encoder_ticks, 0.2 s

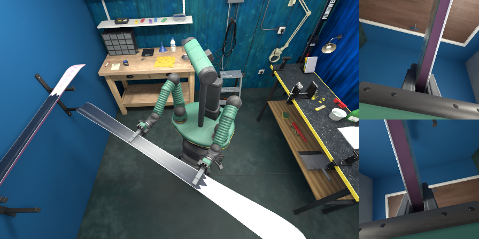R joints -38 -11 -46 141 -11 -42 90, 564 -249 247, 100 0 0, 0 -1 -100, 17. L joints -34 -9 -44 140 -15 -43 94, 569 251 245, 100 -1 -1, 1 0 100, 14. Torso joints 521. Base. Camera 846 390 1176, -51 -39 -77, -56 83 -5
1618,1920,1523,3647,1920,1566,3071,17,1661,1945,1548,3636,1881,1562,3122,14,521,0,0,2048

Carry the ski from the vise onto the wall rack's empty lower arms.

1620,1912,1530,3649,1931,1572,3062,0,1662,1938,1550,3640,1886,1559,3115,0,522,11,-2,1982
